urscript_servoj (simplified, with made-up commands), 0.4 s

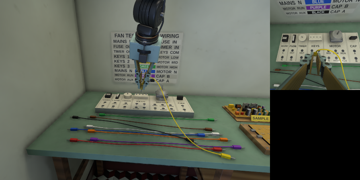R joints 59 42 121 55 -11 -19, 382 -697 176, 6 -41 -91, -99 10 -12, 11. Torso joints 241. Base. Camera 361 2 416, 8 -93 -36, -100 -8 1
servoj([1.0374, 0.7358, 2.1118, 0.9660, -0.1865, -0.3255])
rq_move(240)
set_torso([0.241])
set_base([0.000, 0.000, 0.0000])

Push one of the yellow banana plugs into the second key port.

servoj([1.0335, 0.8705, 2.0873, 0.7633, -0.3793, -0.2512])
rq_move(247)
